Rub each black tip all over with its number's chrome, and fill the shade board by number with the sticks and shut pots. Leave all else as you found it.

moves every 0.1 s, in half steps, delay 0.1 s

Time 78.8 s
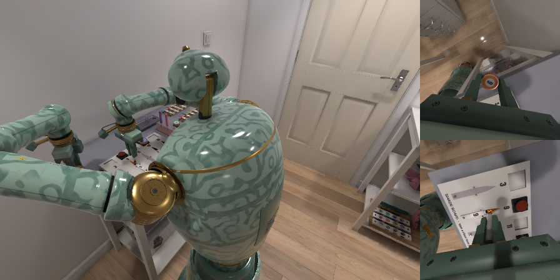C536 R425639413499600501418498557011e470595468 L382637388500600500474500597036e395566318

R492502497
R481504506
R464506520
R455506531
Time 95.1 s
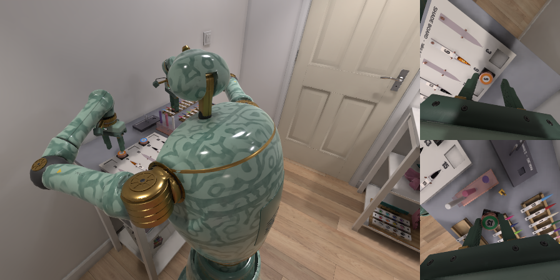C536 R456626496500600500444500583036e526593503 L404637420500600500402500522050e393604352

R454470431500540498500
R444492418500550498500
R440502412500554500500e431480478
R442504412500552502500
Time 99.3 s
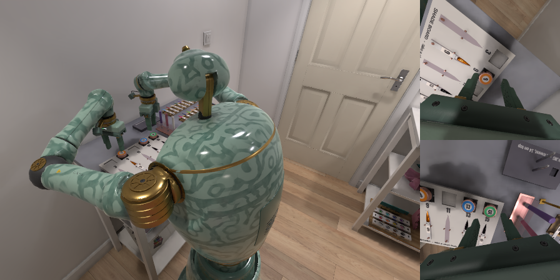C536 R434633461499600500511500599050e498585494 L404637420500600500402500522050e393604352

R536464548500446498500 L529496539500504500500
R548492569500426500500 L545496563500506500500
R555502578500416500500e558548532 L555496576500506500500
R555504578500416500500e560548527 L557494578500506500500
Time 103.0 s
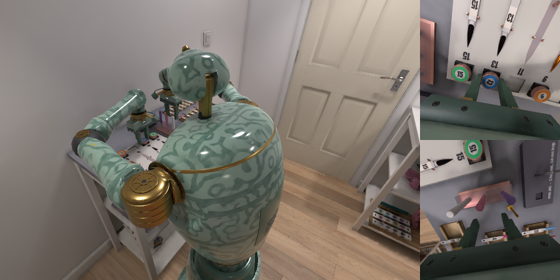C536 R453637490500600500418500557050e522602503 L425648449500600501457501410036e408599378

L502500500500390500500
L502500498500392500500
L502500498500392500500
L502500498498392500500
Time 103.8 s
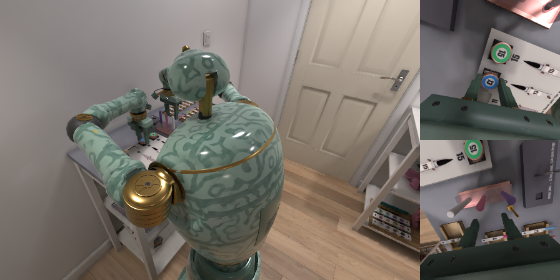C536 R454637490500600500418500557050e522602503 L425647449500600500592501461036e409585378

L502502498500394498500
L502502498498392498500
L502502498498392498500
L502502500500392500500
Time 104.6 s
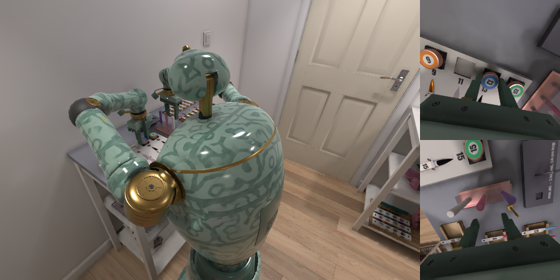C536 R454637490500600500418500557050e522602503 L425647449500600500535500594036e414573380

L500502498500400500500e500500500
L502502500500438500500
hold
hold
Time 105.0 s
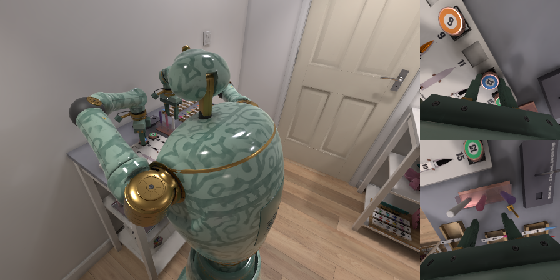C536 R454637490500600500418500557050e522602503 L425647449500600500478500597036e415572380

hold
R500470500 L500482498
R498442496500500500478 L497462494
R492432481 L483464474
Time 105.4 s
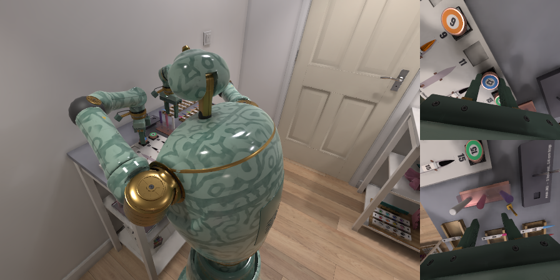C536 R453633490500600500418500557050e522600503 L425645449500600500478500597036e415572380

R484440466 L468480449500500500500
R477464456 L454488431
R475490455 L447488426
R485500472 L447488424
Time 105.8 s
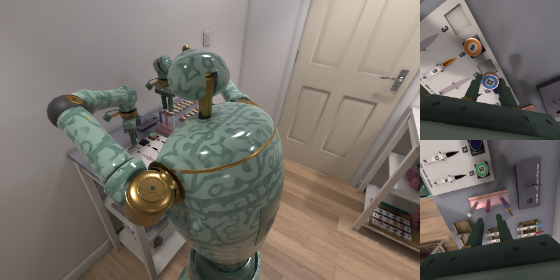C536 R449623483500600500418500557028e517591502 L417641437500600500478500597036e409567370

R497500490 L449488423
L449488423
L447488424
L454490433
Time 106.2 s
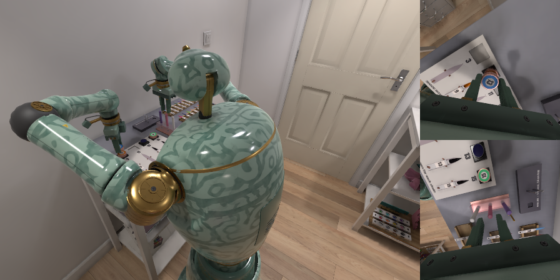C536 R448624480500600500418500557028e514590501 L405638421500600501478499597036e400564353

L466492448
L483494472
hold
hold
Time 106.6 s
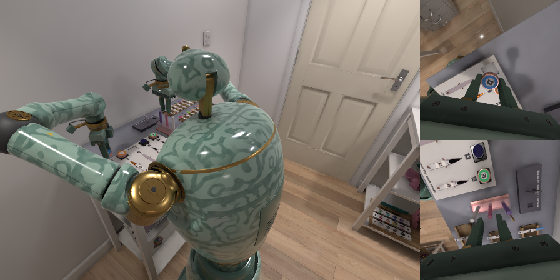C536 R448624480500600500418500557028e514590501 L399637412500600500478500598036e397564342

hold
R500528500500500500497
R500560500500500500497
R500576500 L500500500
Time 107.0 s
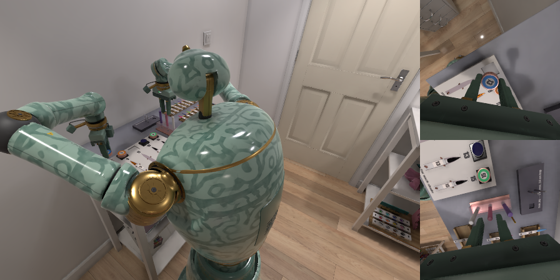C536 R448628480500600500418500557025e514592501 L399637412500600500478500597036e397563342

R500572500
R502556500
R502534500
R500514500
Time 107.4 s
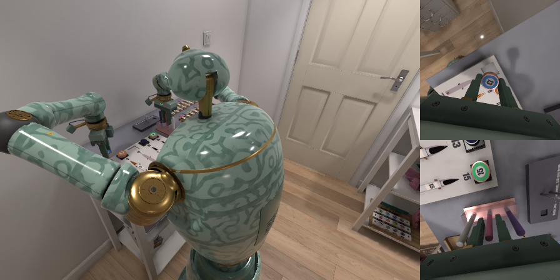C536 R448642481500600500418500557025e515602501 L399637412500600500478500597036e397564342

hold
R500498498
R502498498500500500475
hold
hold
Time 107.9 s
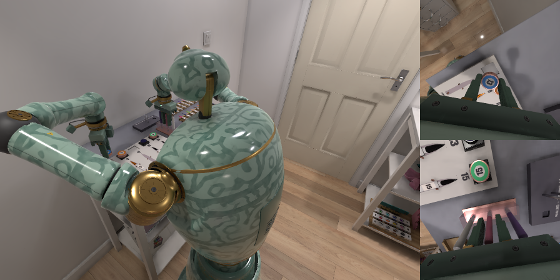C536 R448643481500600500418500557018e515604501 L399637412500600500478500597036e397564342

hold
hold
hold
R500478500
R500454500
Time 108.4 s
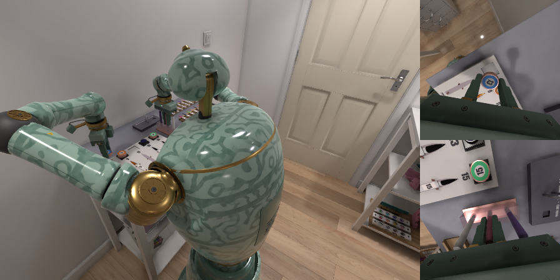C536 R448643481500600500418500557011e515604501 L399637412500600500478500597036e397564342

R502440498
R499442494
R478462468
R457484441
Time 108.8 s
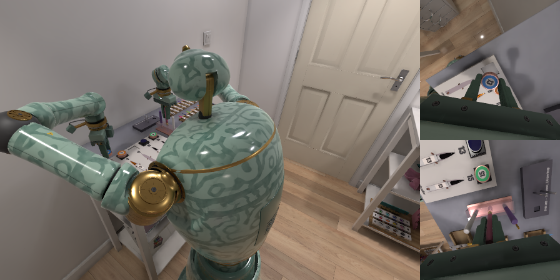C536 R448632480500600500418500557011e514596501 L399637412500600500478500597036e397564342

R445496422
R440498414
R437496411
R438498415e422498453
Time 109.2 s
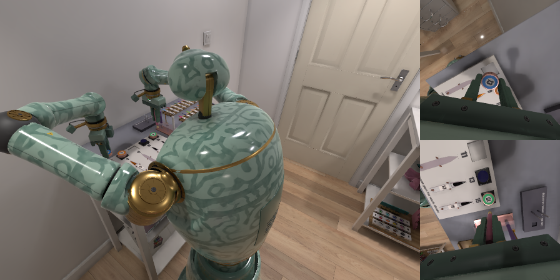C536 R437630465501600500418500557011e500592495 L399637412500600500478500597036e397564342

R450508429
R464516448
R483512474
R495504491
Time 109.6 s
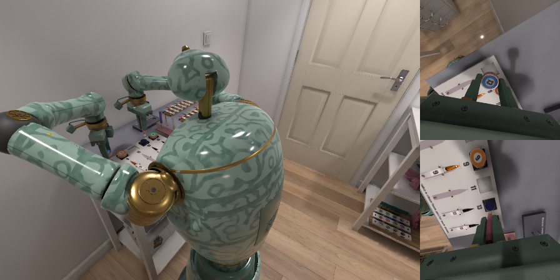C536 R426632450501600500418500557011e486592486 L399637412500600500478500597036e397564342

hold
hold
R498510502
R494522505
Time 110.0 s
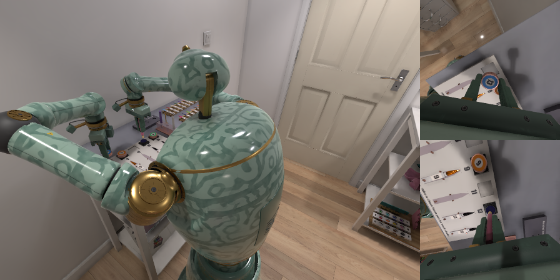C536 R425632449500600500418500557011e485592486 L399637412500600500478500597036e397564342

R496522504
R498514502
R500506500
hold
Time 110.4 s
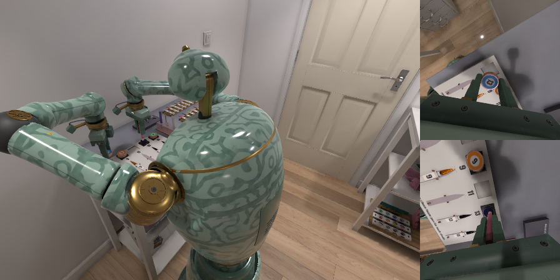C536 R424636450500600500418500557011e485596486 L399637412500600500478500597036e397564342

hold
R510502501
R515502504
R507502505
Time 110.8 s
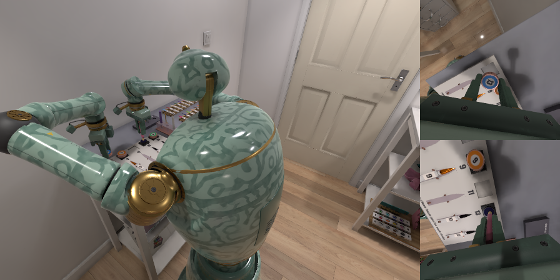C536 R424636450500600500418500557011e485596486 L399637412500600500478500597036e397564342

R492502503
R485502496
R486502487
R498502484
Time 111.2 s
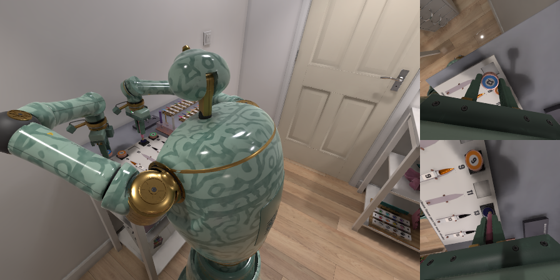C536 R423636450500600500418500557011e485596486 L399637412500600500478500597036e397564342

R508502483
R515502490
R520502498
R520494500
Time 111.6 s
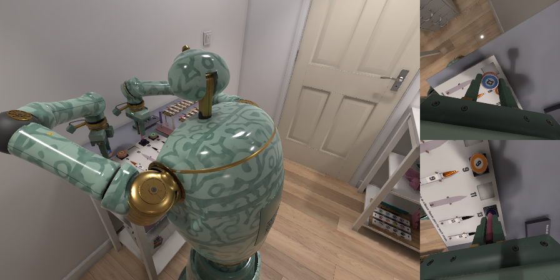C536 R425636448499600500418499557011e485595485 L399637412500600500478500597036e397564342

R519488494
R528494481
R539508473e511508509
R537520476
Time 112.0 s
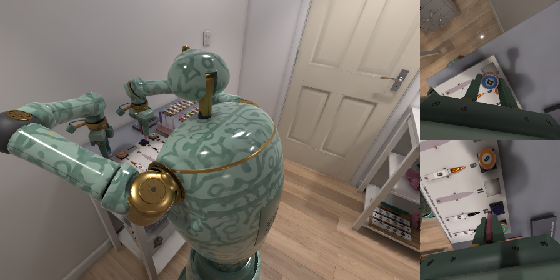C536 R430636445500600500418500557011e487594487 L399637412500600500478500597036e397564342

R530526480
R532518480
R538504478
R541500475
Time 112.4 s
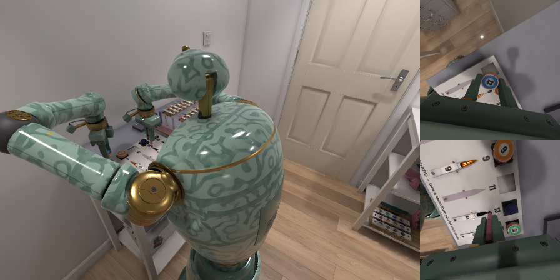C536 R437639441499600500418499557011e489597489 L399637412500600500478500597036e397564342

R537502476
R520502482
R501502490
R488502499500500498500
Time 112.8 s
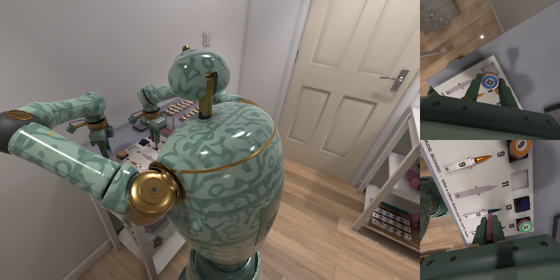C536 R442639437499600500418499557011e491595490 L399637412500600500478500597036e397564342

R479504510
R467504524
R457506533
R471506526e496516496
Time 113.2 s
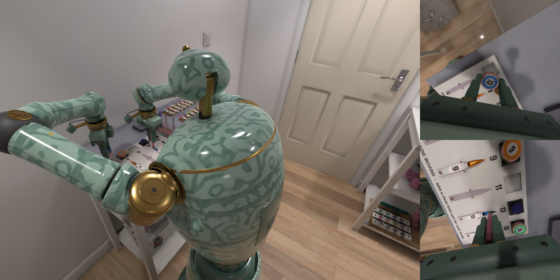C536 R437639440501600500418501557011e489595489 L399637412500600500478500597036e397564342

R491504511
R515500490
R530500476
R537500470
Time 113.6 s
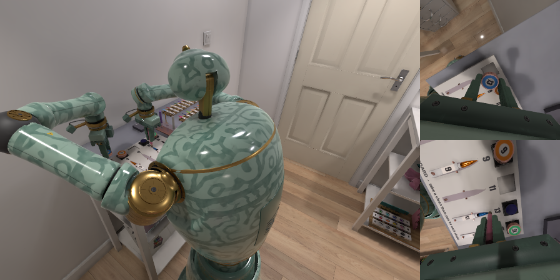C536 R437639441499600501418499557011e489597489 L399637412500600500478500597036e397564342

R537502472
R525502487
R510502503
R497502510
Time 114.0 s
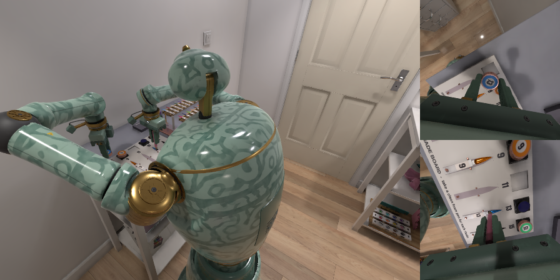C536 R442639437499600500418499557011e490595490 L399637412500600500478500597036e397564342

R484504516
R467504524
R455506529
R466504518e489516493
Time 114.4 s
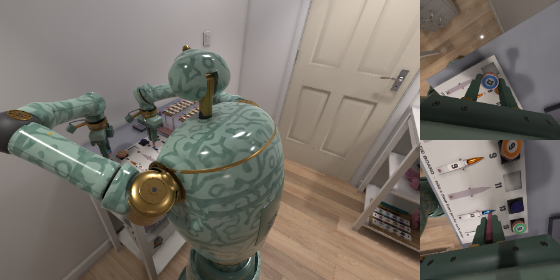C536 R438639440501600500418501557011e490595490 L399637412500600500478500597036e397564342

R486502504
R513500488
R532498478
R541500473
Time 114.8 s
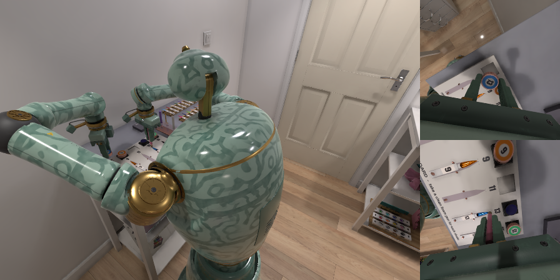C536 R437640441499600501418499557011e489597489 L399637412500600500478500597036e397564342

R536502478
R511502495
R483504512
R465506524
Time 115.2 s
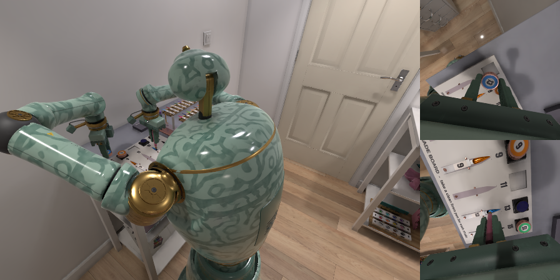C536 R441639438500600500418500557011e490595490 L399637412500600500478500597036e397564342

R459508529
R470508522
hold
hold
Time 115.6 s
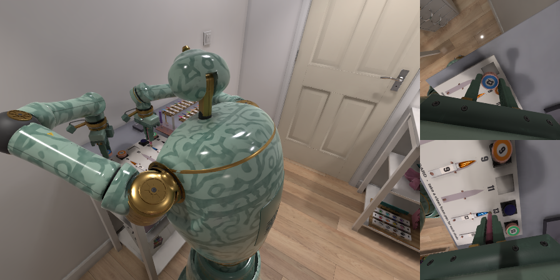C536 R435640442501600500418501557011e489596489 L399637412500600500478500597036e397564342

hold
R489484505
R475468513
R462470522
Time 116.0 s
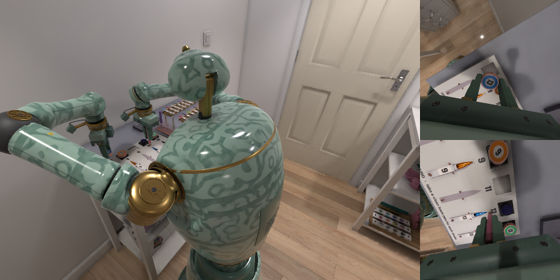C536 R434639443500600500418500557011e488596488 L399637412500600500478500597036e397564342

R455484531e484504488
R463500528
R476512519
R495510511
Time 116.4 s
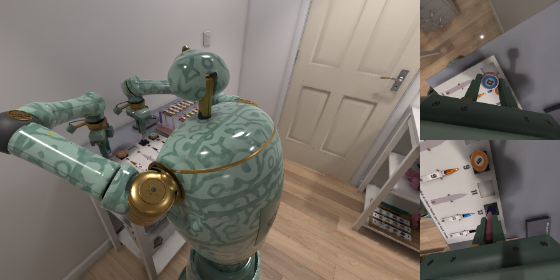C536 R425636449501600500418501557011e485595486 L399637412500600500478500597036e397564342

R511502507
R505502506
R490502503
R485502496
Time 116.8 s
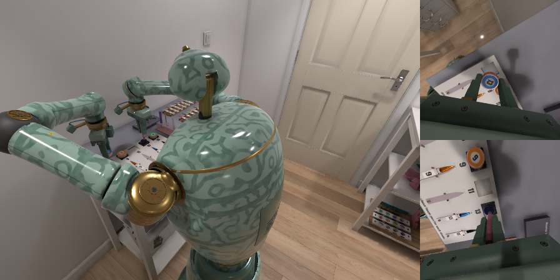C536 R425637450500600500418500557011e486596487 L399637412500600500478500597036e397564342

R488502487
R498502484
R508502483
R515502490
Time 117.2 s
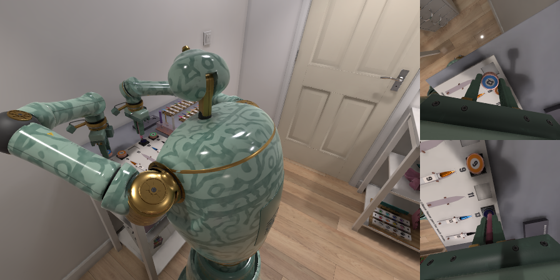C536 R423637448500600501418499557011e484596485 L399637412500600500478500597036e397564342

R520500498
R520492498
R517486492
R526494481
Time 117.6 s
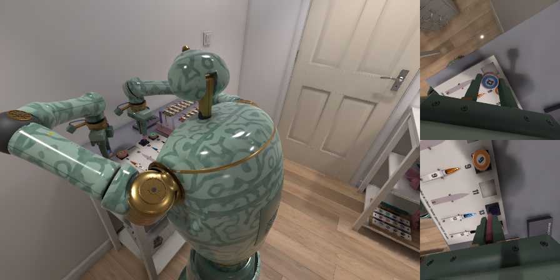C536 R427636447500600500418500557011e486595486 L399637412500600500478500597036e397564342

R539510473
R537522476
R530526478
R530518476e504516504
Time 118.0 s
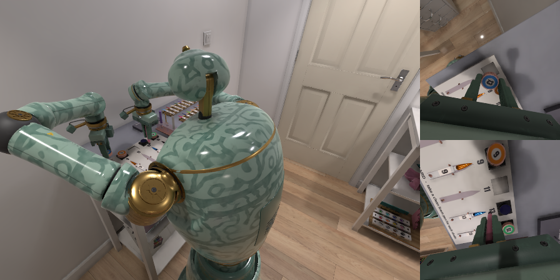C536 R434638443500600500418500557011e488595488 L399637412500600500478500597036e397564342

R533504472
R537500472
R535500474
R525500487
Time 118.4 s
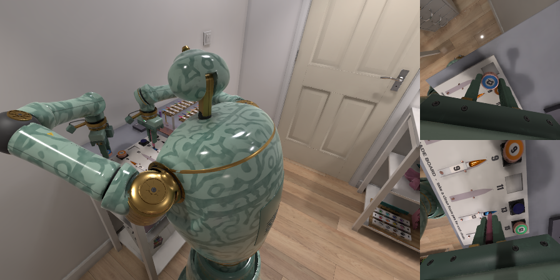C536 R440639437499600501418499557011e489596489 L399637412500600500478500597036e397564342

R512500503
R497502512
R484502516
R465504524
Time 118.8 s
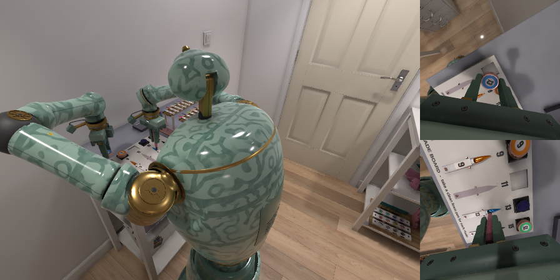C536 R442639438500600500418500557011e491595490 L399637412500600500478500597036e397564342

R455504527
R466504518
R488502503
R515500488
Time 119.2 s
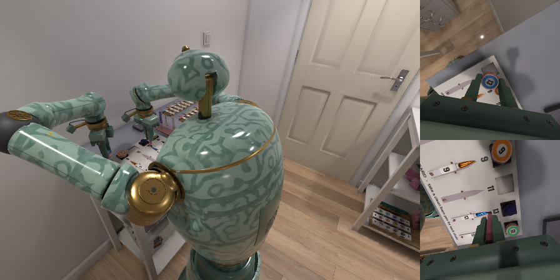C536 R435640442501600500418501557011e489596489 L399637412500600500478500597036e397564342

R534498480
R541498475e509500505
R537500476
R522500481
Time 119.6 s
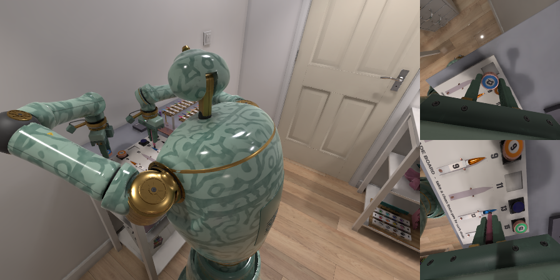C536 R441639438499600501418499557011e490595490 L399637412500600500478500597036e397564342

R503500492
R490502501
R481502510
R467504524
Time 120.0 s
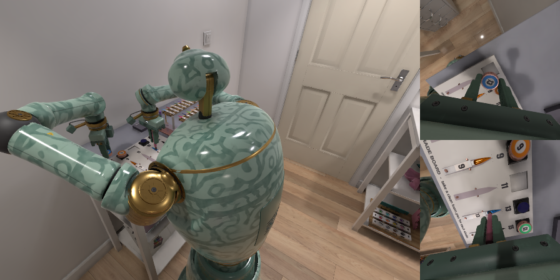C536 R441639437500600500418500557011e490595489 L399637412500600500478500597036e397564342

R457504531
R470504524
R489502511
hold
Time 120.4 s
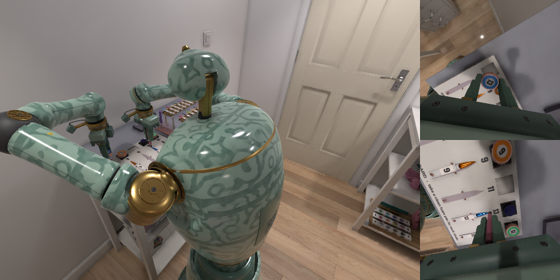C536 R434640442500600500418500557011e488596488 L399637412500600500478500597036e397564342

hold
hold
R519498490
R536498480
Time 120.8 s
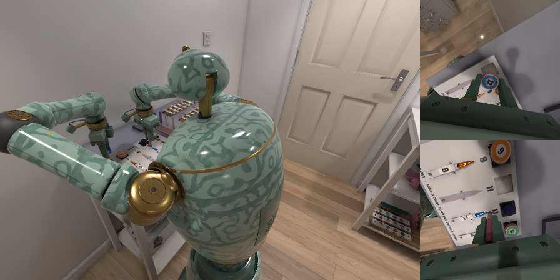C536 R435640442500600500418500557011e489597489 L399637412500600500478500597036e397564342

R541498475
R535498474
R518498480
R500500486
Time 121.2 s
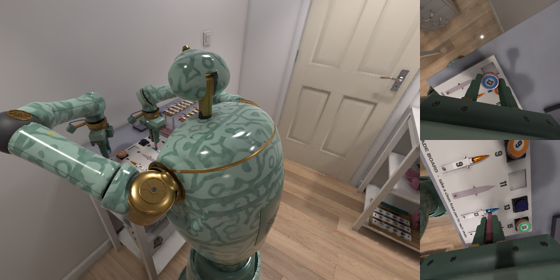C536 R442639437499600501418499557011e491595490 L399637412500600500478500597036e397564342

R488502497e491512495
R479502510
R467504524
R459504533
